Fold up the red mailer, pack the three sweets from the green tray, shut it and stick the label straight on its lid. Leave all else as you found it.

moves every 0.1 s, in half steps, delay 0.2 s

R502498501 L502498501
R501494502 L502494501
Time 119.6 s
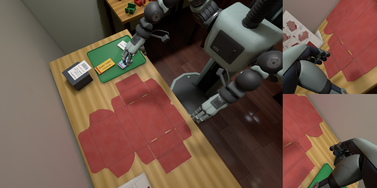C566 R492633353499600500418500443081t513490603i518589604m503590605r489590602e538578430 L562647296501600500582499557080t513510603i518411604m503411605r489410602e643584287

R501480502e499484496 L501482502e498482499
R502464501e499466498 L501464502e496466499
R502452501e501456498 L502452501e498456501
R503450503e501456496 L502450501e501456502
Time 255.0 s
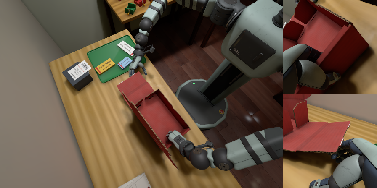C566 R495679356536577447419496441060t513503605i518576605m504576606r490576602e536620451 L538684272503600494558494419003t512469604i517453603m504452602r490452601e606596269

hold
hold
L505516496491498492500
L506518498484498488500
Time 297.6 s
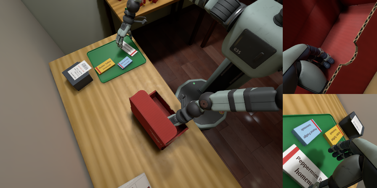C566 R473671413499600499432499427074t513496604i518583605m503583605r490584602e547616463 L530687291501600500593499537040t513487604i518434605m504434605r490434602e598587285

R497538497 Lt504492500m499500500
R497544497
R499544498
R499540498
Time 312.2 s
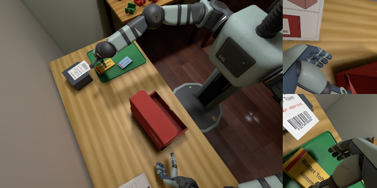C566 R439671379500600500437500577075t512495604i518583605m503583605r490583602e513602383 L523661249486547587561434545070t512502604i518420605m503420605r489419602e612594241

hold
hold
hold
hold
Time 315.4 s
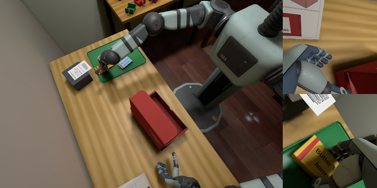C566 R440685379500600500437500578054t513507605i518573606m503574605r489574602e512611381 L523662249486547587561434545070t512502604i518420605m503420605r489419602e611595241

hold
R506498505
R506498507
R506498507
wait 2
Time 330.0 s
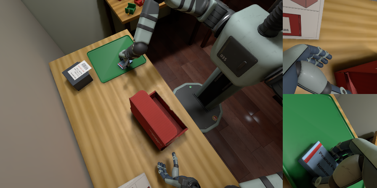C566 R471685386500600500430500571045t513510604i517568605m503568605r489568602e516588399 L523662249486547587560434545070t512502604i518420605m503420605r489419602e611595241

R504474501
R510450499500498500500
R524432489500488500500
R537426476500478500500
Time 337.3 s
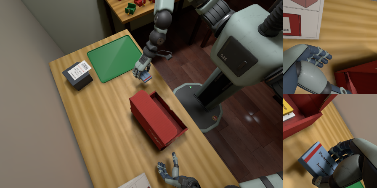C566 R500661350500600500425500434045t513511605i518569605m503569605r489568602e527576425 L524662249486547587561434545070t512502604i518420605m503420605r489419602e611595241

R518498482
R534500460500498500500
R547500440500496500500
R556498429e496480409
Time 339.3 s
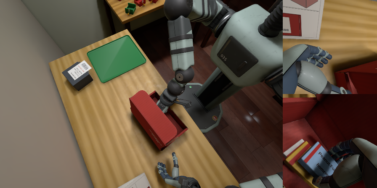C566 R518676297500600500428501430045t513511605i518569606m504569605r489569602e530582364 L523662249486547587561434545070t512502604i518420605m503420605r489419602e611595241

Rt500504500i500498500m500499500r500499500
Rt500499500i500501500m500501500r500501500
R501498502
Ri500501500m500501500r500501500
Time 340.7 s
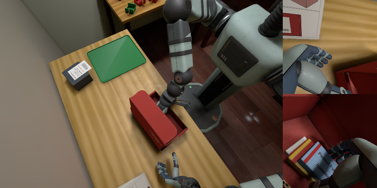C566 R518678297500600500428500430063t513501605i518577606m504577605r489577602e530582364 L524662249486546587561434545070t512502604i518420605m503420605r489419602e611595241

R505430511
R512426526
R524448553
R533472576500498500500t500499500i500501500m500502500r500502500
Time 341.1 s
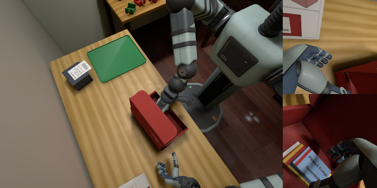C566 R519665299500600500428500430063t513501605i518577606m504577605r489577602e532573370 L524662249486546587561434545070t512502604i518420605m503420605r489419602e611595241

R528466579499494496500 L499500502
R515448571500492492500 L497500503
R502430554498488488500e493480602
R491418540500486485500e493488602
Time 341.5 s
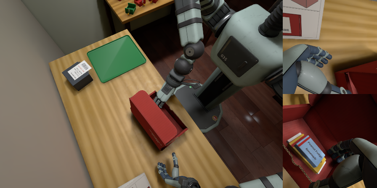C566 R525656314503600499431501428065t513501605i518578606m504578605r489579602e533565386 L523662249486546587561434545070t512502604i518420605m503420605r489419602e610595241

R486412536500486485500e501494594
R485410534498484486500
R485410532498484486500
R483412528499484484500
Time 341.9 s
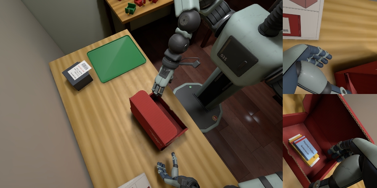C566 R523638322513599499440507420065t513500605i518578606m504579605r489579602e534563408 L523662249486546587561434545070t512502604i518420605m503420605r489419602e610595242

R476420511499484482500
R467434487499482482500
R460466456499484484500 L500500500
R458498429498486486500
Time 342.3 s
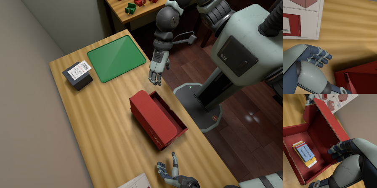C566 R518620324526597500452513413065t513500605i518578606m504579605r489579602e535563414 L523662249486547587561434545070t512502604i518420605m503420605r489419602e610595242

R458514417498488488500
R459518418499488490500
R460518422499490490500
R463516426497490490500
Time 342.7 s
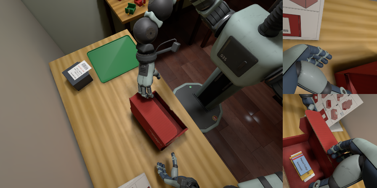C566 R508622307536593503463517409065t513500605i518578606m504579605r489579602e529567394 L523662248486546587560434545070t512502604i518420605m503420605r489419602e610595242

R470510442498492492500
R480508460498496494500
R490502482498498499500
hold
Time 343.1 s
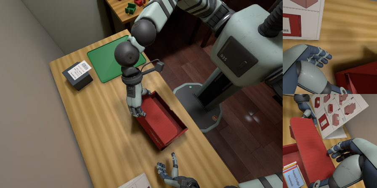C566 R502624294541591505469519407065t513500605i518578606m504579605r489579602e528575377 L523662248486546587560434545070t512502604i518420605m503420605r489419602e610595241

hold
hold
R501500502
hold
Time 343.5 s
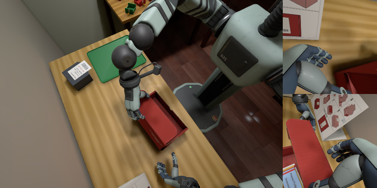C566 R501624293541591504470518406065t513500605i518578606m504579605r489579602e528575376 L523662249486547587561434545070t512502604i518420605m503420605r489419602e610595241

R501510502i500502500r500499500
R498524501501500498500t500505500i500499500m500498500
R498534501503500495500t500501500i500500499
R500536500505500494500t500501500i500501500m500499500r500498500
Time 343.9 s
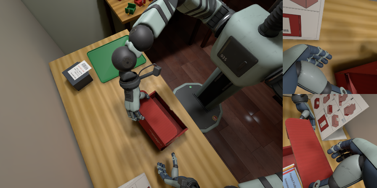C566 R501627293542591505470519407065t513501605i518579606m504578605r489578602e527577375 L523662248486546587561434545070t512502604i518420605m503420605r489419602e610595241

R502530499505500494500t500512500i499495500m500496500r500496500
R502520499504500493500t501528497i499486500m500491499
R504516501506500492500t501530496i499484500r500496500
R507514502506500492500t502537489i500479497m500487498r500494500
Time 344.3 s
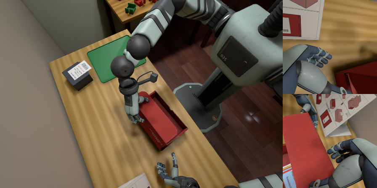C566 R501633292546588508471524407051t514509605i517573606m504574605r489575602e526580372 L523662248486546587561434545070t512502604i518420605m503420605r489419602e610595242

R513516509499500498500t497487501i501503500m500501501r500498500
R523518520488502510500t496478501m500504501
R532516530482502518500t495472501i500510500
R533510532481500520500t496480498i500507499e479490577
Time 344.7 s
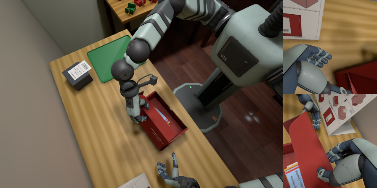C566 R504636293546588507470523407040t515516605i518568606m504569605r489571602e524580376 L523662248486546587561434545070t512502604i518420605m503420605r489419602e610595241

R528506523484500515500t496488498
Rt498497500i500501500m500499500r500499500
R505500503t500511502i500494501m500498500r500495500
Rt501514502
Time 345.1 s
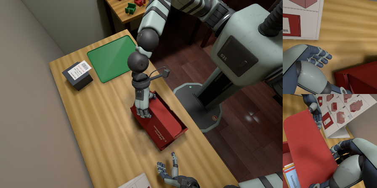C566 R508638297536593497468509406064t512497603i517575605m504571605r489572602e521578388 L523662249486547587561434545070t512502604i518420605m503420605r489419602e610595241

Ri500494500
hold
Rt500506500i500494500
Rr500499500
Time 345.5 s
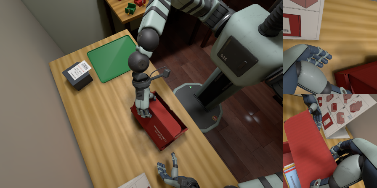C566 R508638297537593497468510406054t513505605i517573605m504569605r489567602e521578388 L523662249486546587561434545070t512502604i518420605m503420605r489419602e610595241

Rt499505500i500493500m500499500 L486502510501500498500
L466506525506500492500
Rt499505500r500499500 L447510545508500491500
Rt499506500m500499500 L435510561506500492500
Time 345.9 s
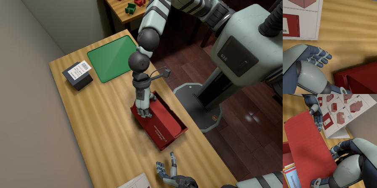C566 R509638297537593497468510406052t513506605i517572605m504569605r489567602e521578388 L520663251487545588559432543070t512502604i518420605m503420605r489419602e606596243

Ri501494500r500499500 L435506574503500495500
L439504581
Ri501493500m500499500r500499500 L443504582
Ri500493500 L443504582
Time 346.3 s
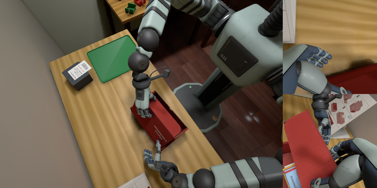C566 R508638297537593497468510406051t513506605i518572605m504568605r489566602e521578388 L506665266489543590556428541070t512502604i518420605m503420605r489419602e593599249

R509504510493500506500 L448502583
R520512517486500515500 L455504580
R525516522480498518500 L472502567
R526518524480498518500t498505500 L492500548
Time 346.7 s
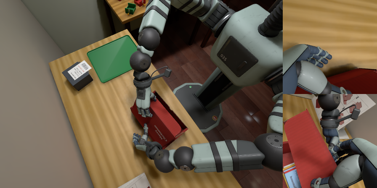C566 R510640298532595492468503405050t513507605i518572605m504567605r489565602e521578393 L494666283489543590556428541070t512502604i518420605m503420605r489419602e583601258

R525520522479500521500 L509500529
R525520520479500521500 L518500518
R522522518477498521500i500492500m500499500 L521498515
R520524517478498523500r500499500 L522498516
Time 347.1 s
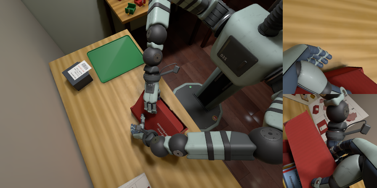C566 R515644302517596478469484406050t513507605i518572605m504567605r489565602e519580403 L494666291489543589556428542069t514501605i518420605m503420605r489419602e583600258

R519524515478498523500t498505500 L520500517
R519522513478498523500 L522500516t497502500
R514514511484500515500t498506500i500495500m500499500r500499500 L516500512
R506506505493500506500 Lt495503499
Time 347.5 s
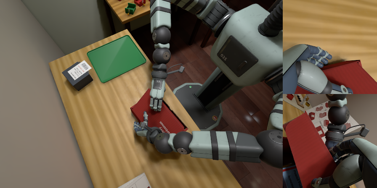C566 R518649304501593462475464410048t512507605i518569606m504567605r489564602e517585410 L498666293489543590556428542068t516500605i518420605m503420605r490419602e585598256

Rt499506499 Lt495503499
L506502505t494503499
Ri500494499r500499500 Lr499503500
R508508506493498506500t499507500m500499500r500498500 Lt494502499
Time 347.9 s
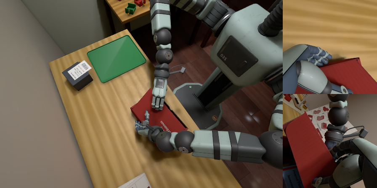C566 R519650305499591460476460411047t512508605i518569606m504566605r489564602e517587411 L499666294488543589556428542069t515502605i518420605m503420605r490417602e586597256

R514522512487498512500i500495500m500498500 Lr499503500
R520532517484498515500t500503500i500498500m500499500r500499500 L506500505t494501499
R520536517484496515500t500499500i500500501m500501500r500502500 Lt500499500r498504501
R519536515485496513500t500498500m500502500 Lt503499501
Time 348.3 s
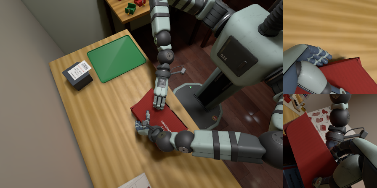C566 R521653307492588452480452415046t512509605i518570605m504565605r489562602e515593414 L499666294489543589556429542071t509504604i518420605m503420605r490417601e586597256

R517536514487498512500i500499500m500501500 Lt504499501r498505501
R514526511500500506500r500501500 Lr498506501
R511514507518504497500t499498500i500501500m500502500r500503500 Lt501499500
R510504505529506491500t498496500i500502500m500504500r500504500
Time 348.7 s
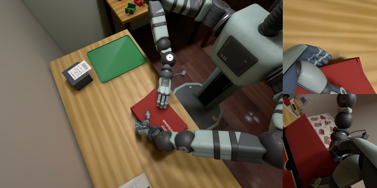C566 R523660309487583446486444418050t513507605i518572606m504567605r489564602e513602416 L499666294489544589556429542070t512503605i518420605m503420605r490417602e586597256

R509500503533506490500i500501500m500503500r500503500e515434460 Lr499506501
R510502505533506490500i500503500m500506500r500505500e519436452
R512506505533508490500i500503500m500507500r500508500e519440446 Lr499506501
R510512505533508490500t500499500i499503500m500507500r500509500
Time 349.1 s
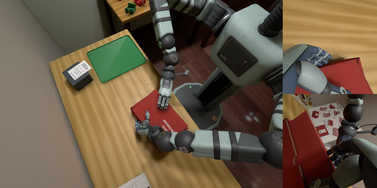C566 R525661311491594467478465409058t512503605i518575606m503572605r489568602e515589408 L499666294489544589556429542069t512502605i518420605m503420605r490418602e586598256

R510516505529508491500i499502500m500503500 Lr499506501
R507520504521506494500m500500499
R505522503515504495500t501499500i500502500m500499500
R506524505511502497500t501500500i500501500
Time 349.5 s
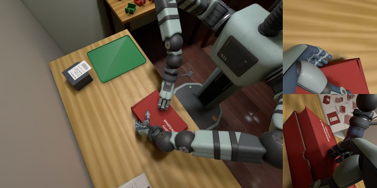C566 R527664312496599486471486405064t512502605i517578606m503578605r489577602e519581398 L499666294489543589556429542069t512502605i518420605m503420605r490419602e586597256

R506526505510502497500t501506500i500497500m500498500
R505518503508502498500t500514500i500492500m500495500
Rt501522499i500488501m500493500
R502488501t500495500i500501500m500499501
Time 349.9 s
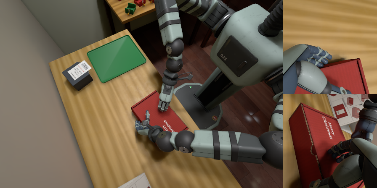C566 R527669313498600494469493405058t513507605i517576606m503578605r489577602e519581393 L499666294489543589556429542069t512502605i518420605m503420605r489420602e586597256

R503470503
R502458501i500506499 L505498503502500499500r499503500
R502458501
R502470499 Lr499502500
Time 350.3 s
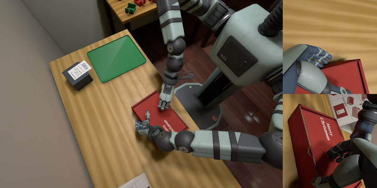C566 R527664313498600494469494405060t513504605i518576606m503577606r489577602e521577395 L499666294489543590556428541069t512502605i518420605m503420605r489421603e586598256

Lr500501500
hold
R502500501
Lr500501500
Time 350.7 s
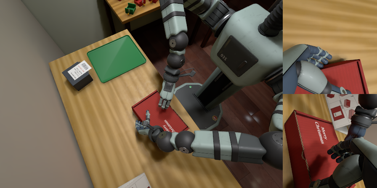C566 R527661313498600494469494405062t513502605i518577605m503577606r489577602e522575396 L499666294489543590556428541069t512502605i518420605m503420605r489421602e586598256

Lr500501500
Lr500499500
Rt500498500i500502501m500501500r500498500
Rt500494500i501507500m501505500r501481495
Rt500490499i502507500m501509500r501465481
Rt500490498i502509498m502511499r502461462
Rr502475460 Lr500499500
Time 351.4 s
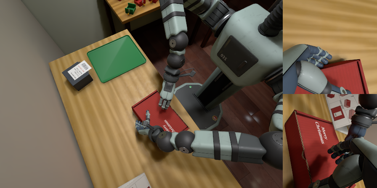C566 R528661313498600494469494405073t513497605i518583606m504581606r490558597e522575396 L499666294489543590556428541069t512502605i518420605m503420605r489420602e586598256

Rt500496499i501504499r502490475
Rm500502500
Rr500500495
Rt500505501i500497501m500498500
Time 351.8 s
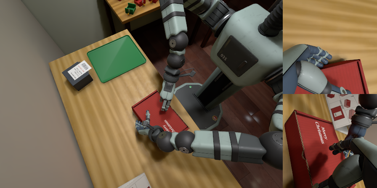C566 R528661313498600494469494405081t513489603i520589604m505589605r492533560e522575396 L499666294489543590556428541069t512502605i518420605m503420605r489419602e586598256

R487498512497502503500t500509501i500492501m500494500 L500482500
R466496527493506504500t500511501i500489501m500491500 L501460496
R444494542489508505500t500511500i500488500m500490500 L506444492497504503500
R429496555488510508500t500511500i500489500m500489500 L511438488492510509500
